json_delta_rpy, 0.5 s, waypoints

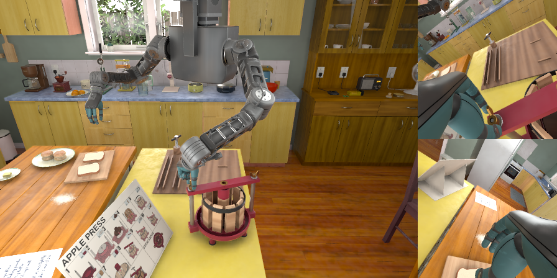R 391 -398 1202, 1 1 -100, 94 34 1, 36, tips 15 22 124, 24 72 126, 6 72 125, -10 40 66. L 538 254 1116, 0 0 -100, 61 79 0, 14, tips 20 -26 125, 15 -67 125, 6 -43 74, -10 -40 66. Base. Camera 1208 697 1692, -79 -43 -44, -48 88 0

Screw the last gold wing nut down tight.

{"right": {"position": {"x": 0.2, "y": 0.2, "z": 0.1}, "thumb": {"thumb_x": 0.0, "thumb_y": -0.2, "thumb_z": 0.1}, "index": {"index_x": 0.0, "index_y": 0.3, "index_z": 0.2}, "middle": {"middle_x": 0.0, "middle_y": 0.2, "middle_z": 0.1}, "ring": {"ring_x": 0.0, "ring_y": 0.2, "ring_z": -0.4}}, "left": {"position": {"x": 0.2, "y": 0.5, "z": 0.0}, "rotation": {"roll": 0.3, "pitch": 0.0, "yaw": 10.6}, "grip": 0.00, "thumb": {"thumb_x": -5.0, "thumb_y": -12.2, "thumb_z": -3.4}, "index": {"index_x": 2.0, "index_y": 11.9, "index_z": -3.0}, "middle": {"middle_x": 0.0, "middle_y": 0.0, "middle_z": -2.9}, "ring": {"ring_x": 0.0, "ring_y": 0.0, "ring_z": -3.0}}}
